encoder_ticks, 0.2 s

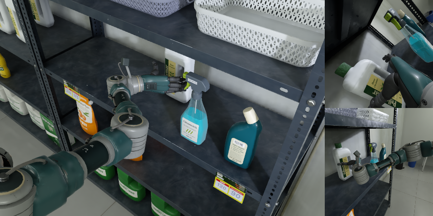R joints 71 -1 -93 52 -13 -88 -166, 779 16 161, 100 7 -1, 7 -100 -3, 96, tips 15 -33 109, 21 127 110, 4 127 111, -12 128 107, -29 120 89. Torso joints 683. Camera 14 -546 806, 58 47 -66, 63 -78 0
2855,2032,993,2635,1898,1052,164,96,15,-33,109,21,127,110,4,127,111,-12,128,107,-29,120,89,683

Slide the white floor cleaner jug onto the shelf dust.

2861,1969,999,2486,1902,1136,173,96,15,-29,113,21,122,114,4,122,115,-12,123,111,-28,119,91,683
